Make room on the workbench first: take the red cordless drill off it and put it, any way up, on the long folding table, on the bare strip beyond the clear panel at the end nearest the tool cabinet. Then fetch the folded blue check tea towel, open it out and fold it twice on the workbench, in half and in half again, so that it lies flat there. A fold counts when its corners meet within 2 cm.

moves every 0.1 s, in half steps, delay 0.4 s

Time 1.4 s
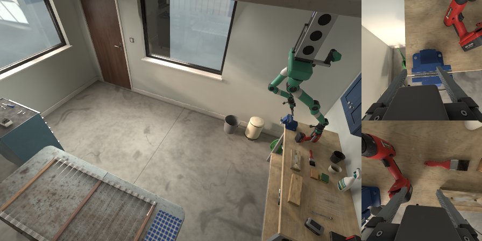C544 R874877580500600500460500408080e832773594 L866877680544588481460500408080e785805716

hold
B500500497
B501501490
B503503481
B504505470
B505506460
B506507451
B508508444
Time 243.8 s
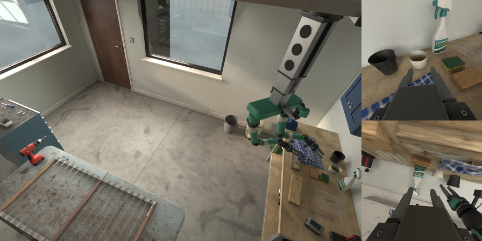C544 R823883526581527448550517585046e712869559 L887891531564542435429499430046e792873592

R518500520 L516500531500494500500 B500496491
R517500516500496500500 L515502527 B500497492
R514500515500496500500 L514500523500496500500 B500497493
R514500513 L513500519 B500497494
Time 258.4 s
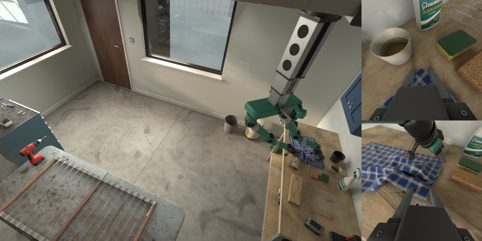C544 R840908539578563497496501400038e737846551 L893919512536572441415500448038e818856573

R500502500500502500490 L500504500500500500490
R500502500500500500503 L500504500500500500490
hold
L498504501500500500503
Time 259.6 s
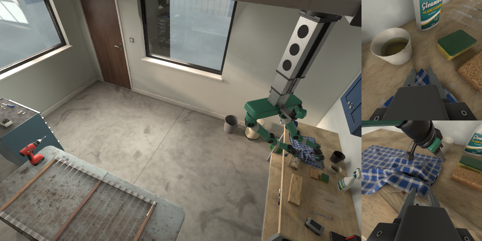C544 R841909538578562499495505400027e738844549 L893919512536572440415500448031e818856573

R501502502500500500490
R500502500500500500490 L500504500502500499490
R498502501
R498502499500500500504 L498504499502500499510
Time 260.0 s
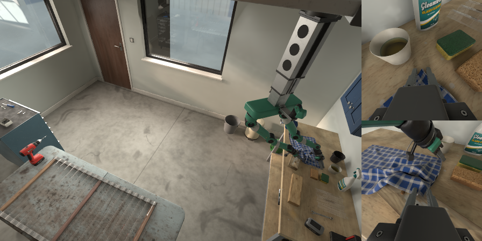C544 R840909538578563500495505400025e738844549 L893919512536571440414500448024e818856573

hold
hold
hold
hold
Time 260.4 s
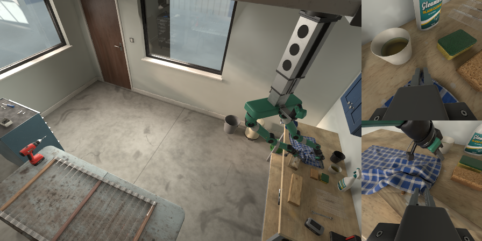C544 R841909539578562500495505400015e738844549 L893919512536572441414500448008e818856573

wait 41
R498502501499500502490 L495504497499500502491
R498502501496500501490 L495504497499500502491
R498502501492500502490 L495504497501500502491
R498502501494500502504 L500504500500500500504
hold
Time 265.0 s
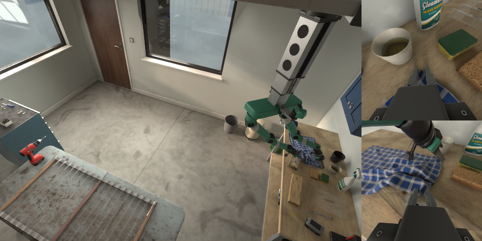C544 R841909538578562500495505400019e737845549 L893919512537572441415501448018e818856573

R498502501498500501500
R498502501498500501494 L498504499500500500493
R498502501498500501493 L498504499500500500493
R498502501500500500493 L498504499500500500493
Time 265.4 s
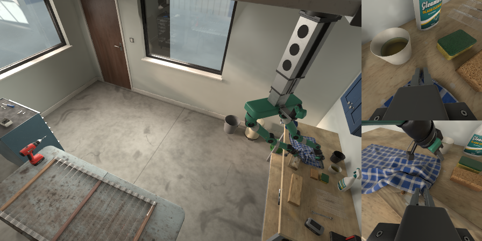C544 R841909538578562498495503400013e737845550 L893919512536572441415500448010e818856573

hold
L499504498502500499495
hold
R498504501501500502490
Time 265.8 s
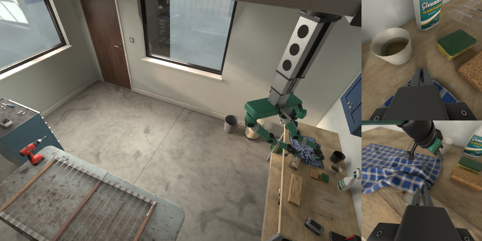C544 R841908538578562497495502400005e737845550 L893919512536572440414500448004e818856573

L500504500500500500500
hold
hold
hold
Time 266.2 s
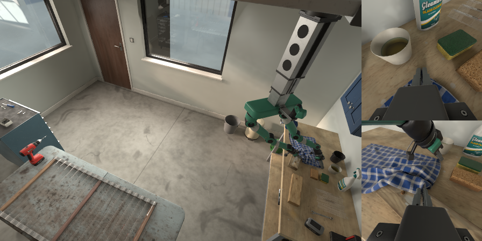C544 R841908538578562497495502400005e737845550 L893919512536572441414500448002e818856573

hold
R498502501
hold
R499502502499500502500 L500502500
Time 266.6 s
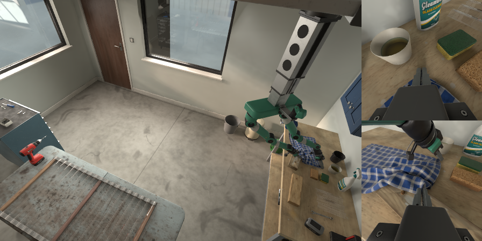C544 R841908538578562498495502400004e737845550 L893919512536572440414500448002e818856573

R499494504495498505500 L501494502499496502500
R498486507492496510500 L501484504495494503500
R496480507491494515500 L500476508493490504500
R495476505492494517500 L501472510491488504500
R493478504489492515500 L500472508489486505500
R490478503488490511500 L502472506487484507500
R485482500485484504500 L504470501484480508500
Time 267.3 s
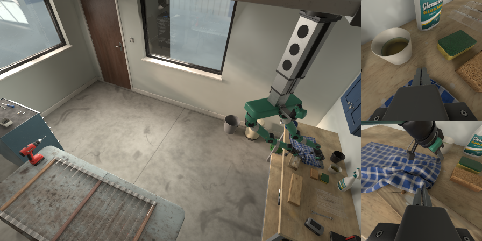C544 R840907539576565497496500400004e737846551 L893918513536571440416498446002e817857574

R481486497481480499500 L506470500480476511500
R476490496478478495500 L506468498478474512500
R476490496478476493500 L506468498476472512500
R476488496478476493500 L506468498476472512500
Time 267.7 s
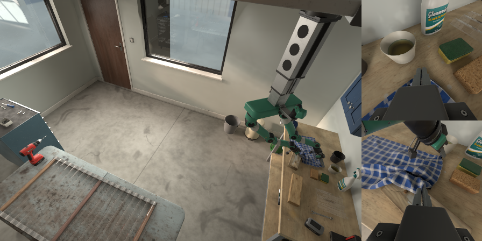C544 R839904540571570497500495400004e737846551 L893913514539569439420493441002e815859576

R476488494478474493500 L506468498474470513500
R478488493477474491500 L506468498476472512500
R478490493478476493500 L506470498476472512500
R480492495482480492500 L506474498480476511500
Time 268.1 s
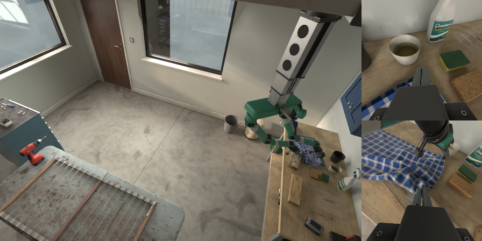C544 R836902539573569497513482403004e730853552 L894908514544564437431479431002e811862577

R485492498484484496500 L506480498484482510500
R489496499 L504488499491488506500
R496498499
L500498500498498501500
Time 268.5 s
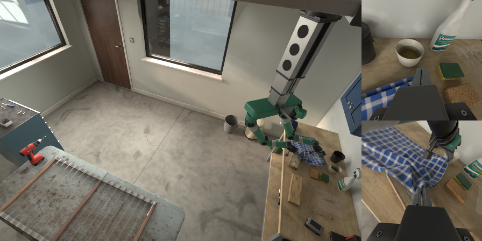C544 R832900538575566499526469408004e725858551 L895902514550559436445465424002e809864578

hold
hold
hold
hold
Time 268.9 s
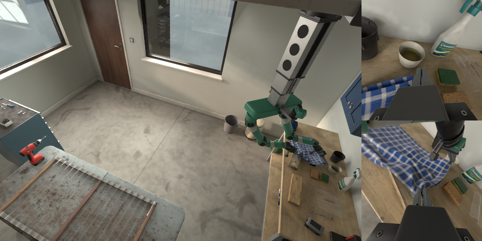C544 R830899538576564500530464412004e723859551 L896900513552558437451459423002e808864578

B498502500
B491506501
B481513503
B470521505
B461528506
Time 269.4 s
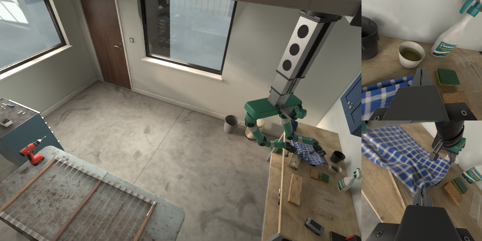C544 R830899538576565500530464412004e723859551 L896900514552557436451459423002e808864578

B454533507
L501500502 B449536508
B446538509
B445539509
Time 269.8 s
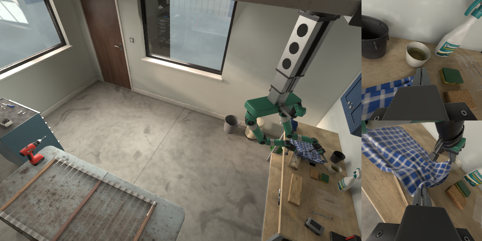C544 R833899549576565501531464412004e728859564 L899901525552557437452459423002e812864592

B446538508
B449536508
B454532507
B461527506
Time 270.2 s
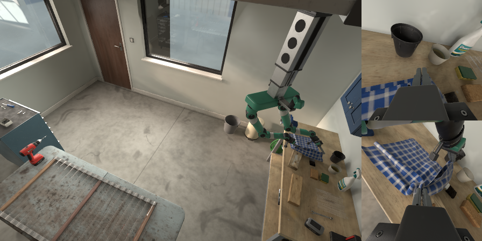C544 R840899573576565502533464413004e733859583 L907900551554557438453459422002e817864613

B470521505
B480515503
B490508502
hold
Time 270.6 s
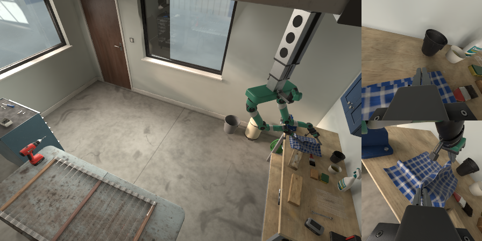C544 R848899602576565504535464413004e741859609 L914900581555557439455459421002e824864640

hold
hold
hold
hold
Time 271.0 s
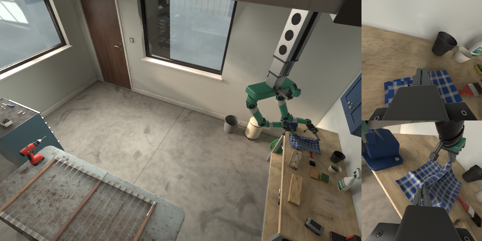C544 R851899614576564505536464414004e744859620 L918900594556557440456459420002e827864652

hold
hold
hold
R502504506494494502500 L502504506497494505500
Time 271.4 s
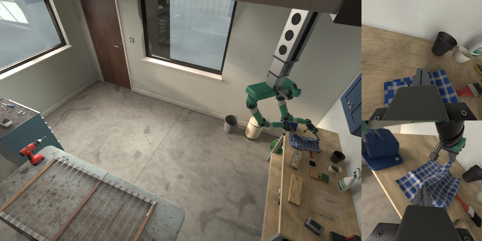C544 R851899614576565505536464414004e744859620 L918900593556557440456459420002e826864652

R503508512486488502500 L505508511494490510500
R506514521478480504500 L507514521492482517500
R507518527472476505500 L509516527489478521500
R508522531467472507500 L510520530488472526500
R509524533465470507500 L511520534487470528500
R509522533464468505500 L511522534487470528500
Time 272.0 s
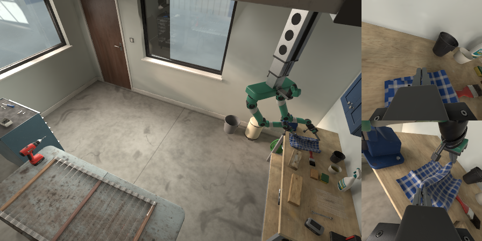C544 R851900615576565505539461417004e744859620 L918901594556558441460456420002e826864652

R509522533464468505500 L511522534487470528500
R509522533464468505500 L510524532488472526500
R509524533466468505500 L510522530488472526500
R508524529470470504500 L509522529490472523500
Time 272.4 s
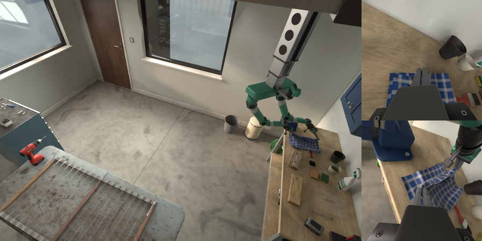C544 R852903620573569504552449432004e747857622 L920904599556562445479446418002e827863653

R505522528471472501500 L509520527489472521500
R505522526473472501500 L507522527490472519500
R503522528475472498500 L507522527490472517500
R505524528475472498500 L507522527490472517500
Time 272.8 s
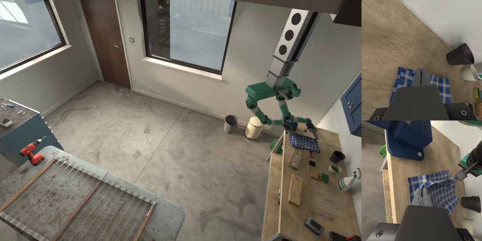C544 R854907625570571503564439454004e750854625 L921908604555566449501439421002e829862654

R503524526475472498500 L507522525490474517500
R504520524477476500500 L506520521491478515500
R503516520484480500500 L505516517493482512500
R501510512490488501500 L503510512496488507500
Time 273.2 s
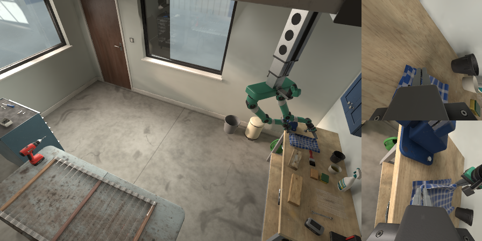C544 R855911629569572503570434474004e753851627 L923912609555570454520436426002e831862654

L502504506
hold
hold
R500500500500498500500
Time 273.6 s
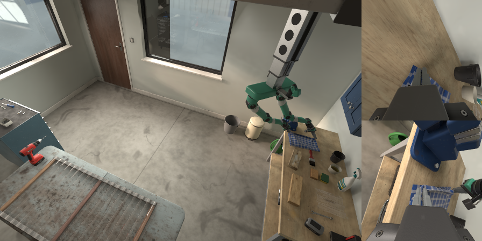C544 R855914633569572504572431491004e755849629 L924915612555572457534434433002e832861655

hold
hold
hold
hold
R494486485499502496500 L494486485497500497500
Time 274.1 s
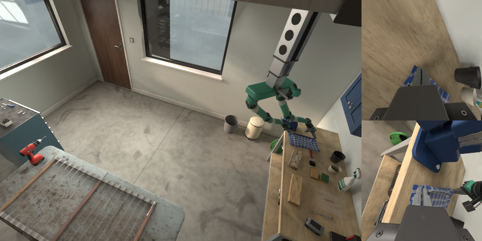C544 R855914633569572504572431493004e756848629 L924915613555572458535434433002e832861655

R489470466500504492500 L489470466492502494500
R478448440498506486500 L478448440489506488500
R471430421499508482500 L471432421485508483500
R466416410499510480500 L466418410482508480500
R464410402500512477500 L464410402482508480500
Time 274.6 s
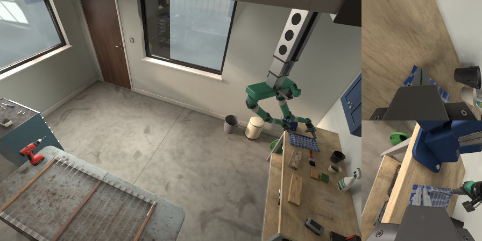C544 R855913632570571504571430493004e753851628 L923914612555571457535433434002e831862654

R466408399498512476500 L464404402482510480500
R468406399497512474500 L464402402483510482500
R469406403497512472500 L465402404483510482500
R471408404497514472500 L465402404483510484500
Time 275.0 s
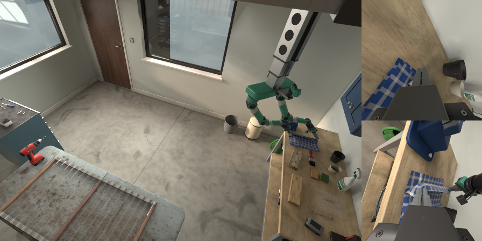C544 R851902620576564500564424490004e741861623 L919903599560563450526426438002e825865652

R472410406497514472500 L465402404483510484500
R472412406497514472500 L466404408483510484500
R471426412498512476500 L467416413486510487500
R473444418499510482500 L471436421489508490500
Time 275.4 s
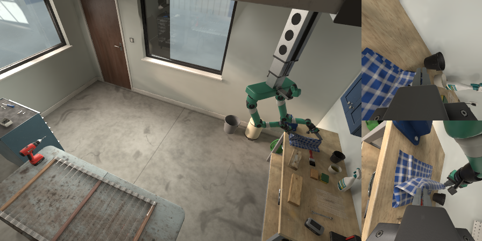C544 R846889606584555495554417487004e735864620 L914889585563553443516419443002e822866649

R476474432499508490500 L477466436495506495500
R482502447499506496500 L484492453500506500500
R490520478501504502500 L494512485502502501500
R500532508500500508500 L504526515503500503500
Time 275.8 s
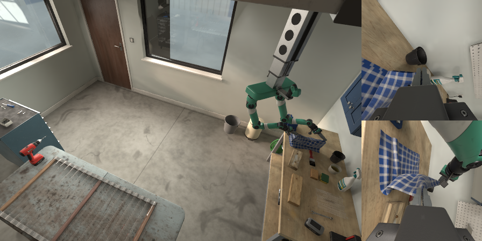C544 R841875590590541488539409485004e730867616 L908874570564542435506414450002e821865644

R509538533501498512500 L512536540505498505500
R514546548502494516500 L518548555506496507500
R520556561503492518500 L523560564509494510500
R522566569504490522500 L527572574511492512500
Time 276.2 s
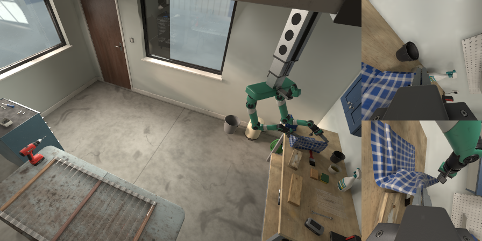C544 R838873581591538485535408484004e728867614 L905870561562540432503413451002e822863640

R524574576502488524500 L531580581514490513500
R527576580502488524500 L532584585514490513500
R527576580502486524500 L530584583514490515500
R524576578502488524500 L530580583514492515500
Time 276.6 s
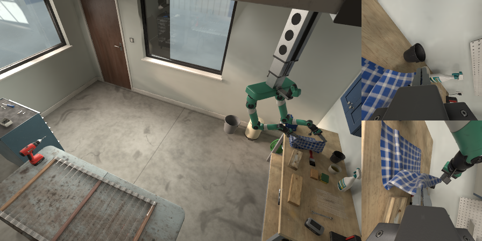C544 R839880587588545487543411484004e729867615 L907877569562544435507415449002e821864643

R523570573502488522500 L528574577514492515500
R521564567501490520500 L527568574514492513500
R520558563501490518500 L526564570512492513500
R520556563500490516500 L524560568512492513500
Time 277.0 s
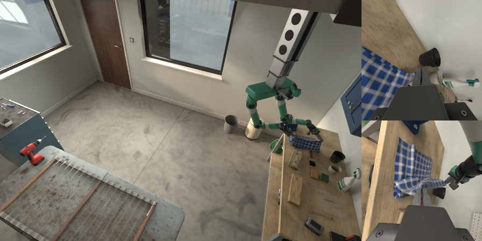C544 R844892600582556493555418486004e734865618 L913890582561553442516419443002e822865648

R520552561500492515500 L523556566512494513500
R519548557501492512500 L522552562511494512500
R517540549501494510500 L520544555509494510500
R515532544502494506500 L518536547506494509500
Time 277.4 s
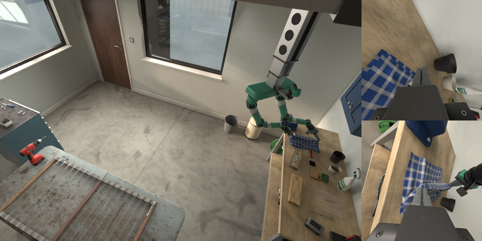C544 R848903611575566498565425489004e741861621 L917902594559562448524425438002e825865651

R512526538 L517528541506496507500
R511522534501496502500 L516522537
R508514525 L509516527503498503500
hold
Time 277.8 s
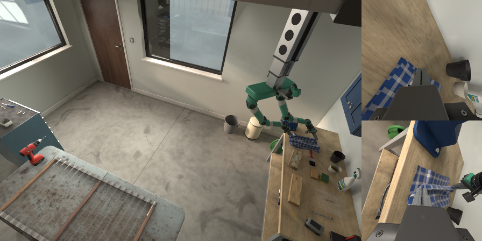C544 R851911621571571502571430492004e747856624 L921911605556569454531431435002e829863653

hold
hold
hold
R501502502 L503500505502500499500
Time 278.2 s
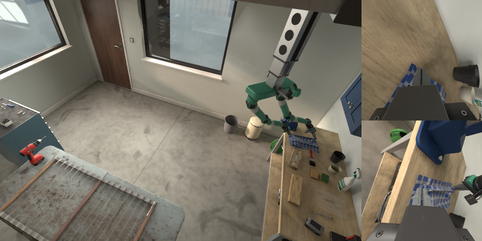C544 R853915627570572504572431493004e752852626 L923915611555572457535433434002e832861654

R501502504500500500510 L504500509502500499511
L505500511
hold
hold
R500498500500500500497
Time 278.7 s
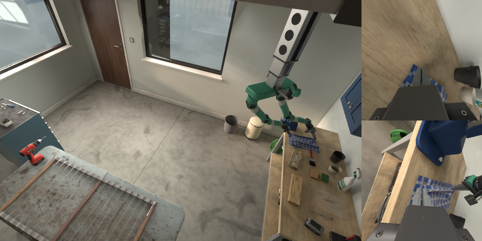C544 R853915627569572504572431493004e753851626 L923915612555572457535434434002e832861654

R502498506 L505500505
R502500516 L508500508
R505500526 L514498515
R507500533 L515498519
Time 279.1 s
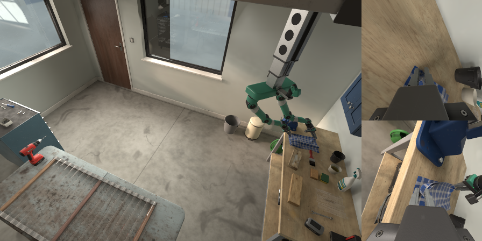C544 R853916628569572504572431493014e753851626 L924915613555572458535434433013e832861655

R508498537 L516494523
R511496541 L516492523
R510492539 L514486521499500498500
R509484533500500500503 L509476520497500495500
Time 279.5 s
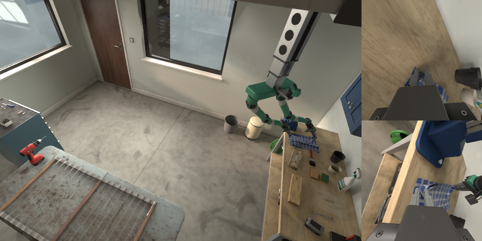C544 R854915630570572504572431494011e753851627 L925915614555572458535434433013e833860655

R498468523 L504460515491500488500
R488454511 L495448514485500481500
R474444496499498496497 L488436509481500476500
R466438482500498492500 L481432505481500474500
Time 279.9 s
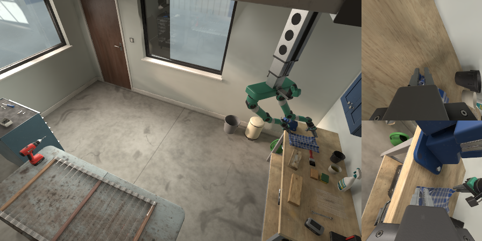C544 R855915636570572504572431493011e755848630 L928914618555572458535434434013e835859656

R464446474501500487500 L480440501484500479500
R471456475500500485500 L482454501488500485500
R481474482501500489500 L487472499
hold
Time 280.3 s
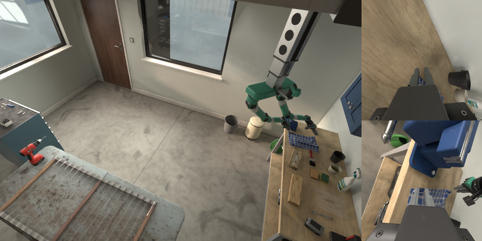C544 R854908639570572504572430494011e751852631 L928907620561564453529427438013e830863659

R497496497501500498503
hold
hold
hold
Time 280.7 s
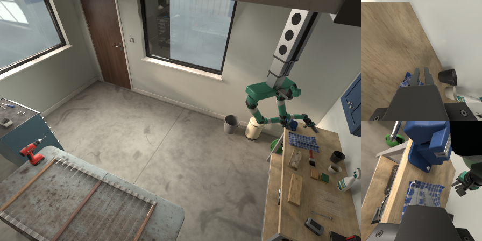C544 R849901635574567504567426494011e742860629 L925898621567554449522420444013e823867661

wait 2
R515510496497498503500
R531522494494496508500
R547534492492494510500
R552540493490492509500
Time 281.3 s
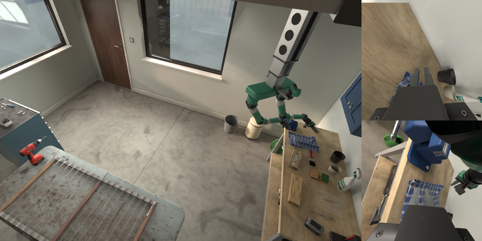C544 R849900634575566504566425493014e741861629 L924898620567553448521420444013e823867661

R540540496492494502500
R525536500496496493500
R511532503499498488500
R503530505500500484500
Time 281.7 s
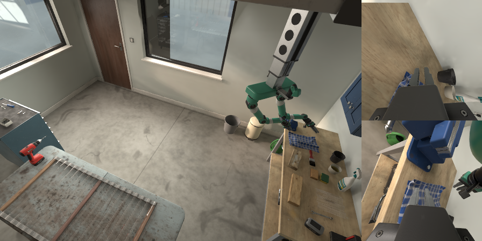C544 R854904633573569504569428497014e747857629 L924898620567553448521420444013e823867661

R502528506500500484500
R500524506500500485500
R499516504501500489500
hold
